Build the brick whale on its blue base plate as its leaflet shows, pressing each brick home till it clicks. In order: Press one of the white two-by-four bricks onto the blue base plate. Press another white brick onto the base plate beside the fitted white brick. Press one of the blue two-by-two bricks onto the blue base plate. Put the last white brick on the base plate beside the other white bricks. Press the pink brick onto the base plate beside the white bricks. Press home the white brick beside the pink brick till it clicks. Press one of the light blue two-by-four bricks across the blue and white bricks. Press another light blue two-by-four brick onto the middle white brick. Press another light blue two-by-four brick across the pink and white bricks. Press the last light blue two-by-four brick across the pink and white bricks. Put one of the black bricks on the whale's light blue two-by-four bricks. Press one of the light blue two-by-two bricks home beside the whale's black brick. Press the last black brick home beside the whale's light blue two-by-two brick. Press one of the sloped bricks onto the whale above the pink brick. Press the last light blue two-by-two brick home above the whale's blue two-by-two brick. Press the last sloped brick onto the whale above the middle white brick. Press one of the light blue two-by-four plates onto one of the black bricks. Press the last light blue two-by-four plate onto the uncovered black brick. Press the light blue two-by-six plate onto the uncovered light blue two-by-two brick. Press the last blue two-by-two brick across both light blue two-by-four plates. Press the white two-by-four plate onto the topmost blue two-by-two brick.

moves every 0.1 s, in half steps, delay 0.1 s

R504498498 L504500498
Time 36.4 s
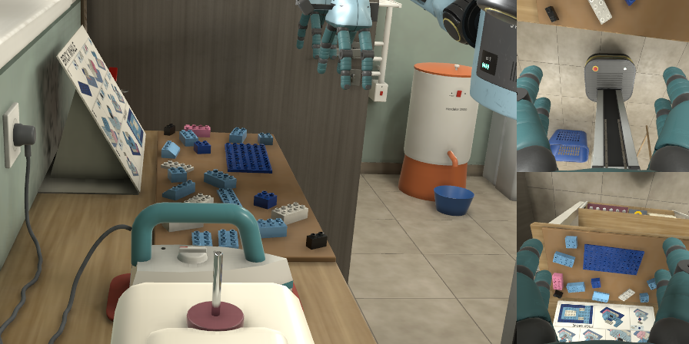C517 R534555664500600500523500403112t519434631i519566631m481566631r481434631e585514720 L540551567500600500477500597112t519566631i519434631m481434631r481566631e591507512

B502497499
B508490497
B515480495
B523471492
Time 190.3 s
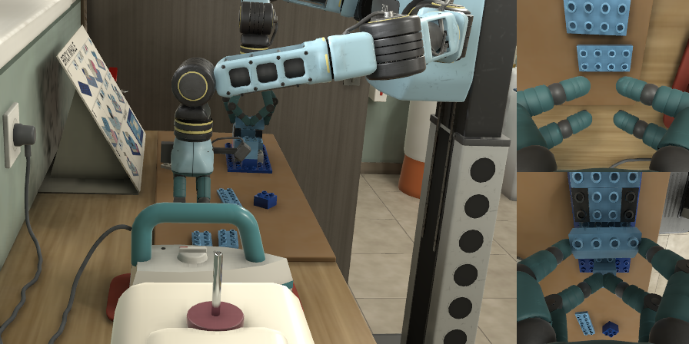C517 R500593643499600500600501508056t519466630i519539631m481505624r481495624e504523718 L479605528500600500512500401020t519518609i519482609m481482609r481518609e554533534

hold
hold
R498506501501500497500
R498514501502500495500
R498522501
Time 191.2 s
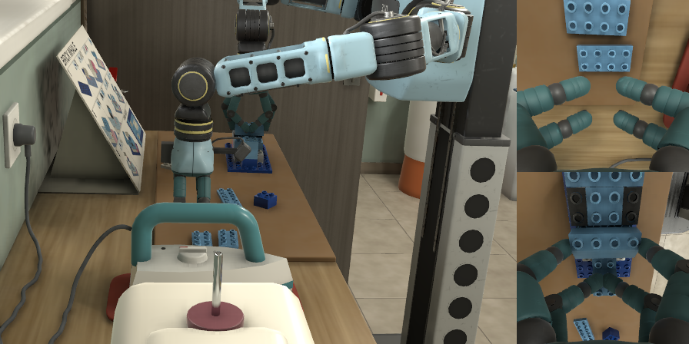C517 R500597643502600501600498508056t519466630i519539631m481505624r481495624e504525717 L479605528500600500512500401020t519518609i519482609m481482609r481518609e554533534

R500510504
R502510504
R501508502
R503506501
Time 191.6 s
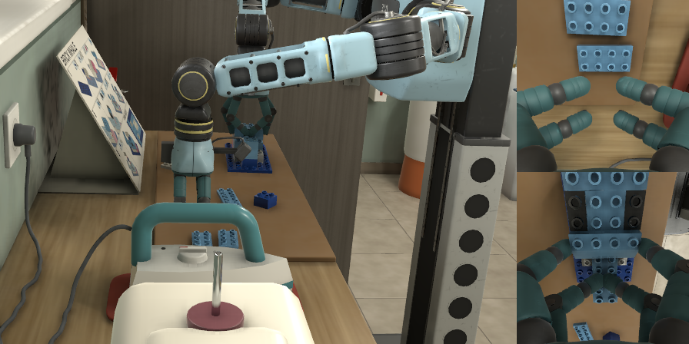C517 R500600643502600501600498508056t519466630i519539631m481505624r481495624e504526717 L479605528500600500512500401020t519518609i519482609m481482609r481518609e554533534

hold
hold
R501510502500500500500 L504504500
R503520501 L505512497500498500500
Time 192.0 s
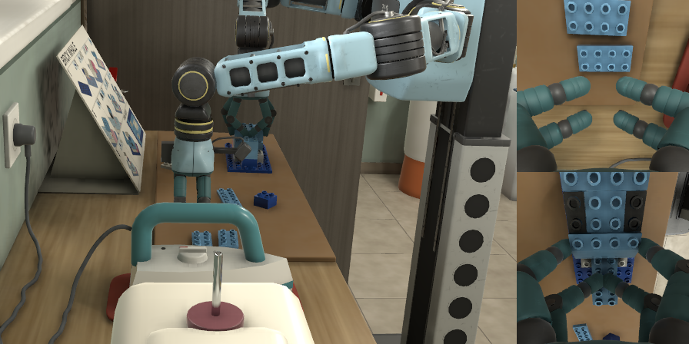C517 R500600643502600501600498508056t519466630i519539631m481505624r481495624e504526717 L479605528500600500512500401020t519518609i519482609m481482609r481518609e554533534

R503528501 L507526497
R503532501 L504540498
L503548501
L501550502
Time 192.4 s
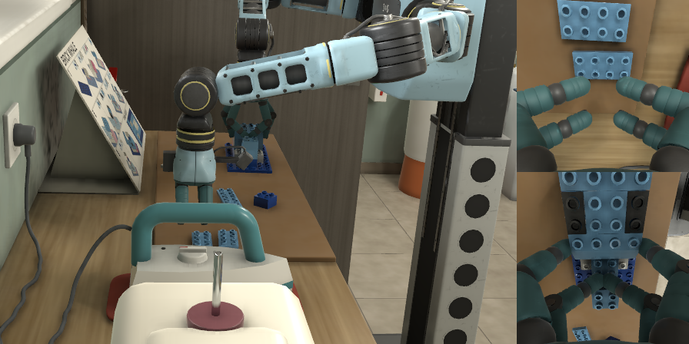C517 R500601643502600502600498508056t519466630i519539631m481505624r481495624e504527716 L480610527500600500513500401020t519518609i519482609m481482609r481518609e554534534

R501512502 L500542500
R501502502 L498530501
R501500502
hold
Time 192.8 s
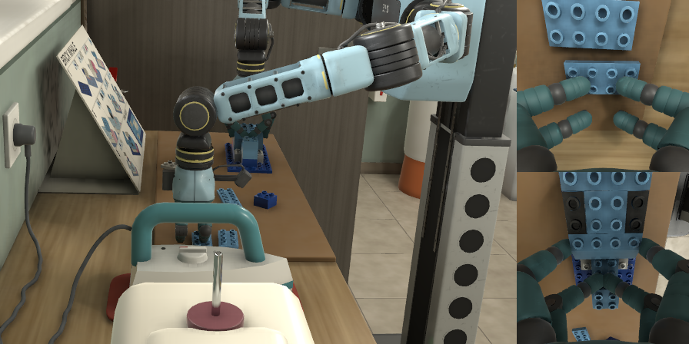C517 R499601643502600503600498508056t519466630i519539631m481505624r481495624e504527716 L480617527500600500513500401020t519518609i519482609m481482609r481518609e552537535

hold
R503502501 L503500501
Lt500501501
hold
Rt500517497i500473495m500493496r500507496 Lt500496501i500505500m500505500r500495500
R503500501t500501500i500501500m500501500r500501500
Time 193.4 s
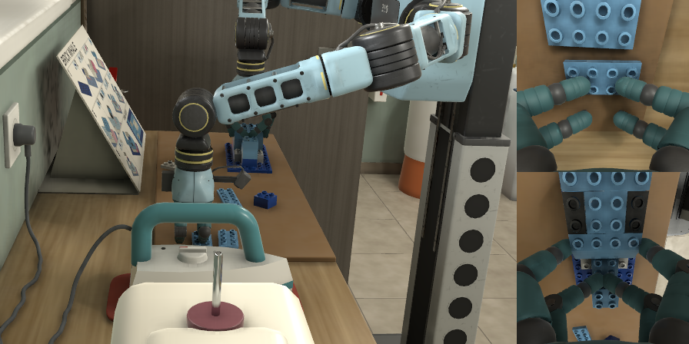C517 R500601643502600502600498508056t519466630i519539631m481505624r481495624e504527716 L480617527500600500513500401019t519518609i519482609m481482609r481518609e552537535

Rt500498500i500502500m500502500r500498500 Lt500495500m500505500r500495500
R503498501t500496500i500504500m500504501r500496501 Lt500495500i500505500m500505500r500495500
R503482501t500490500i500509500m500517504r500482504 Lt500499500i500500501m500505500r500495500
R502454504497500504500t500483500i500516500m500532506r500467506 Li500500499m500505500r500495500
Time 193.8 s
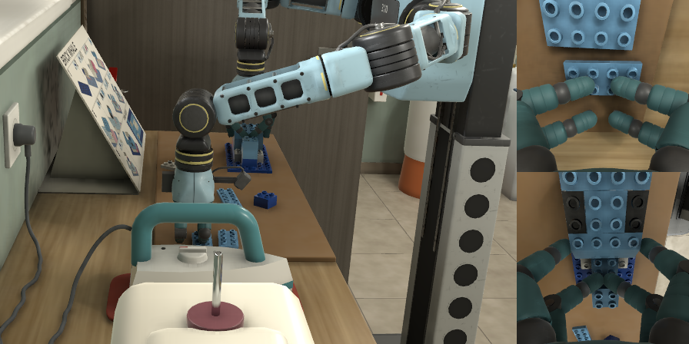C517 R500601643502600502600498508062t519463630i519542631m481508625r481493625e504527716 L480617527500600500513500401012t519514610i519485609m481487609r481513609e553537535

R499426516t500487500i500510500m500532505r500467505 L502484504t500500499i500500499m500505500r500495500
R497410541497500504500t500497501i500502500m500524503r500475503 L502458504500502500500m500505500r500495500
R491414575t500504501i500494500m500514501 L506436526500520500500t500499499i500501499m500500499r500500499
R489434612i500493500r500493500e532470609 L514428567500552500500t500497498i500504498m500501498r500499498
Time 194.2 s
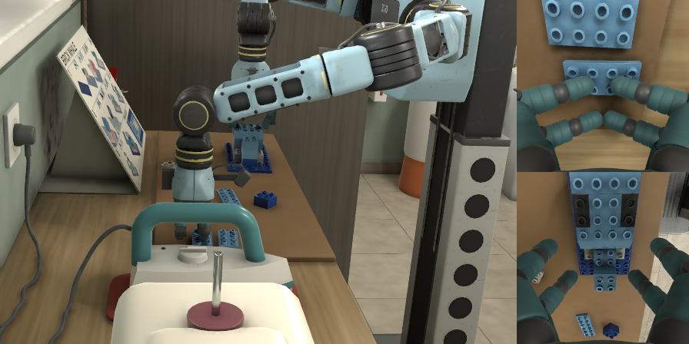C517 R499591645500600500600500508088t519449630i519553631m481538631r481461631e505522720 L480615527500600500512500401012t519514609i519485609m481493609r481507609e553537534

R483454638m500504500e544482625 L519434606498580501500t500496497i500506496m500503496r500497496
R481470653502500499500e555494631 L522446631500596500500t500495497i500508495m500505496r500495496
R481476657e568502629 L524458644500604500500
R481480657 L524466650502606499500
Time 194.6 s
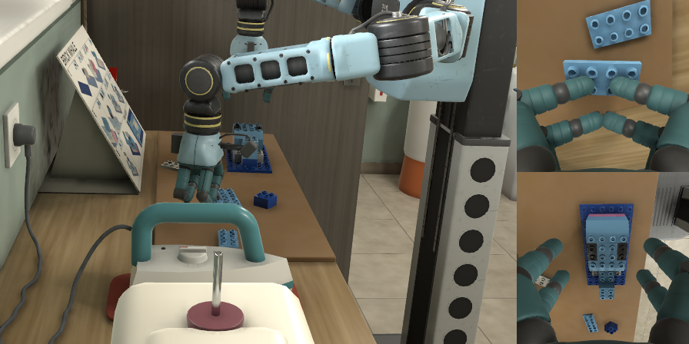C517 R497582665499600499600501508077t519454631i519547631m481545631r481455631e511519740 L482604541499600500476499403012t519513609i519485609m481494607r481506607e557532532

R483484656 L525472652499606498500e474482515
R483490656 L525474652499606498500
R483496643 L526476654499606498500
R486506621 L526478654502606499500
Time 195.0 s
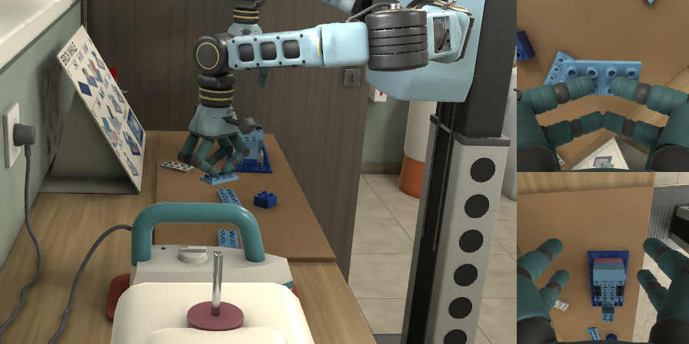C517 R493579690500600499600501508077t519454631i519547631m481546631r481455631e526521760 L486599565499600499426499433012t519513609i519485609m481494607r481506607e554530534

R492510586 L528482653502606499500
R496508548 L525484652502606499500
L527486651502606499500
L525486652502606499500e429486565
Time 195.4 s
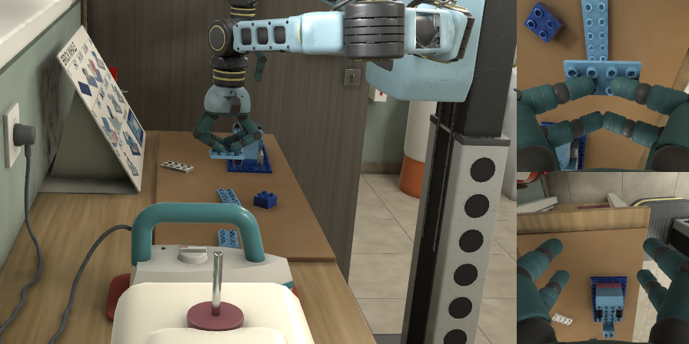C517 R491580706500600499600500508077t519454631i519547631m481546631r481455631e536526769 L490596590499600499401499487012t519513609i519485609m481494607r481506607e546528539

L527488651502606499500
L525490652502606499500
L526492654502606499500
L526494654502606499500
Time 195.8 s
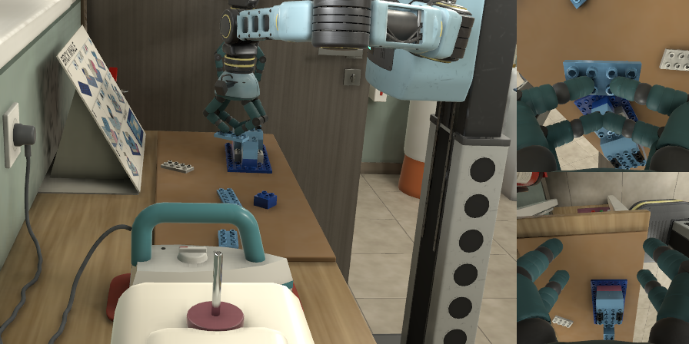C517 R491580707500600500600500508077t519454631i519547631m481546631r481455631e536525769 L494594615500600499411500546012t519513609i519485609m481494607r481506607e534526551

L527500651502606499500
L527504651502606499500
L525514637503598501500
L520522612503582501500
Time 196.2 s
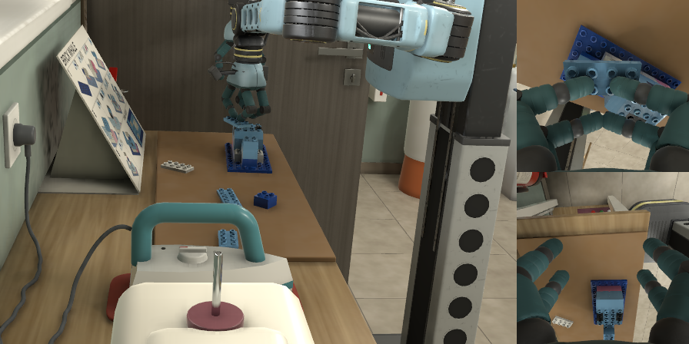C517 R491580707500600500600500508077t519454631i519547631m481546631r481455631e536525769 L498594640500600499453501588012t519513609i519485609m481494607r481506607e523527569

L514524577503558501500
L509518542503534501500
hold
hold
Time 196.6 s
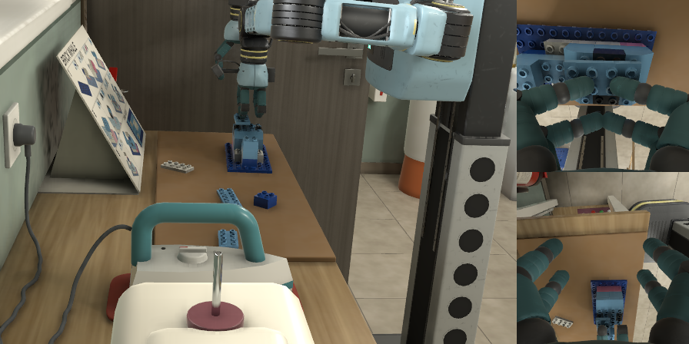C517 R491580707500600500600500508077t519454631i519547631m481546631r481455631e536525769 L500597655500600499490501599012t519513609i519485609m481494607r481506607e519530582

hold
hold
hold
hold
L503500496
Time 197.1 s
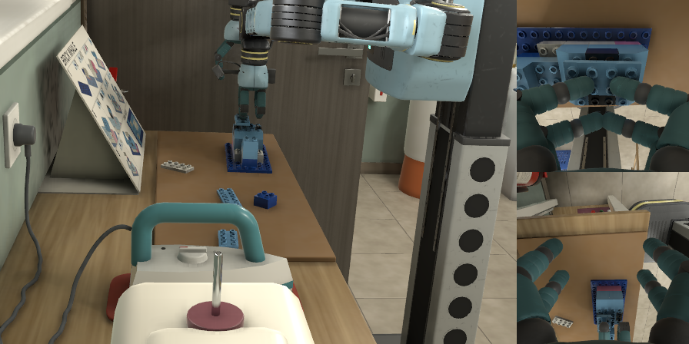C517 R491580707500600500600500508077t519454631i519547631m481546631r481455631e536525769 L500598656500600500492500600012t519513609i519485609m481494607r481506607e519530583

R503498496 L502500495
hold
L503498496
hold
hold
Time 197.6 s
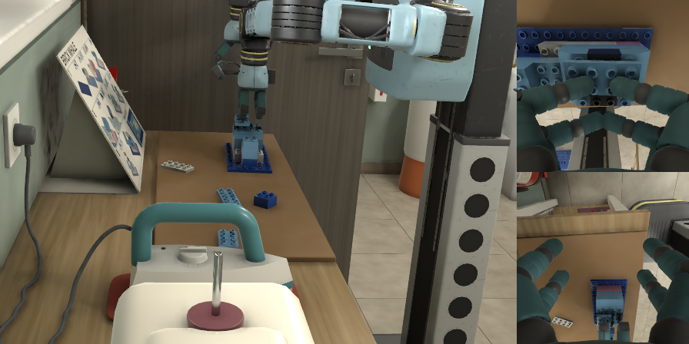C517 R491580707500600500600500508077t519454631i519547631m481546631r481455631e536525769 L500598655500600500492500600012t519513609i519485609m481494607r481506607e519530582

hold
L500500500496500502500
L499500503493500503500
L499506503493498503500
L501510502
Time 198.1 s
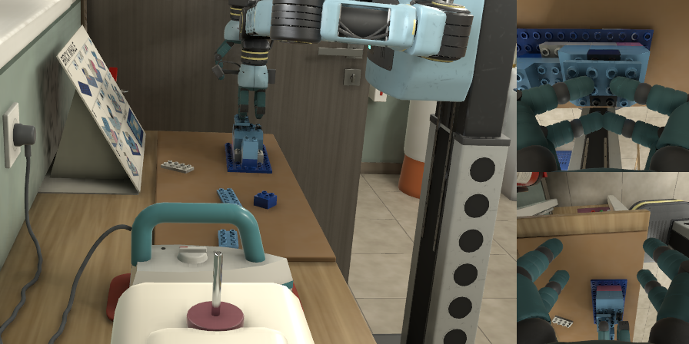C517 R491580707500600500600500508077t519454631i519547631m481546631r481455631e536525769 L500598656499600498492502600012t519513609i519485609m481494607r481506607e519530583

L502512499
L503512496
L503510496
L501508497
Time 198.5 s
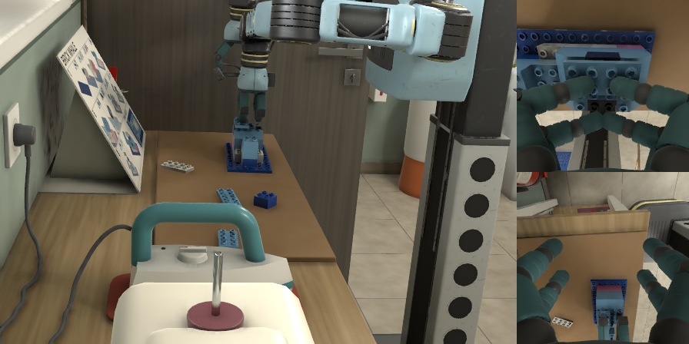C517 R491580707500600500600500508077t519454631i519547631m481546631r481455631e536525769 L500600656498600497491503600012t519513609i519485609m481494607r481506607e519530585

L502506499
hold
hold
L504512498
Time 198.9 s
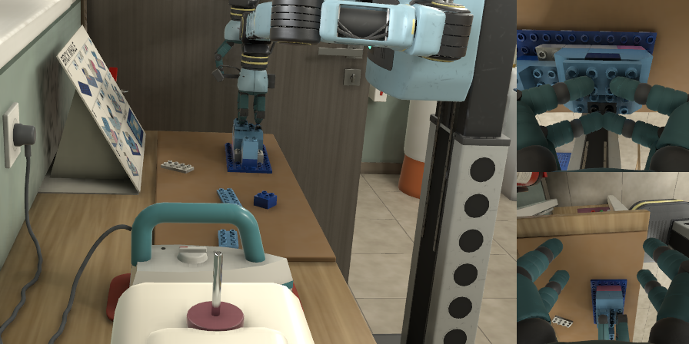C517 R491580707500600500600500508077t519454631i519547631m481546631r481455631e536525769 L500600656498600497491503600012t519513609i519485609m481494607r481506607e519531585

L504522498
L504530498
L504534498t500496499
R501500497 L503530496
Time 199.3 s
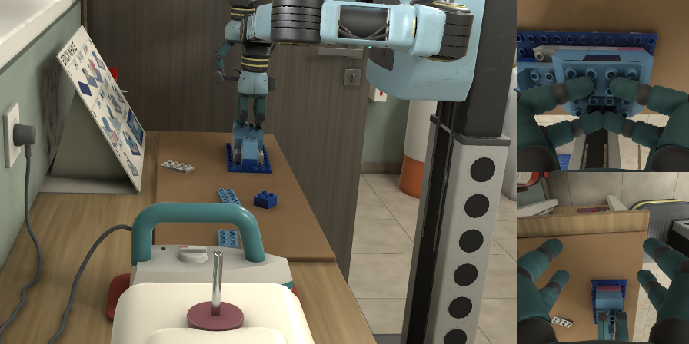C517 R492580707500600500600500508077t519454631i519547631m481546631r481455631e536525769 L500602656497600497491503600012t519513607i519484608m481494607r481506607e519531585

L503526496
L503510496
L503496496
L503492496
